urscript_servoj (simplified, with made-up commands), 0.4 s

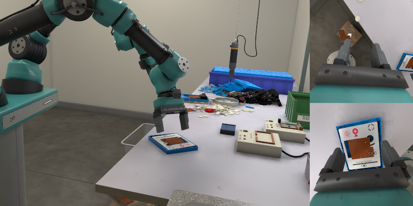R joints -4 59 73 120 -51 101, 743 -178 63, 25 -38 -89, -84 -54 0, 86. L joints -13 37 119 -80 37 -65, 639 166 183, 36 24 -90, 55 -83 0, 48. Camera 787 -1187 384, -11 97 -23, 99 12 6
right: servoj([-0.0769, 1.0335, 1.2813, 2.0898, -0.8985, 1.7542])
right: rq_move(23)
left: servoj([-0.2274, 0.6376, 2.0838, -1.3978, 0.6545, -1.1414])
left: rq_move(124)

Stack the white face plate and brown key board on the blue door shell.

right: servoj([-0.1132, 0.8694, 1.4693, 2.0890, -0.9106, 1.7961])
right: rq_move(7)
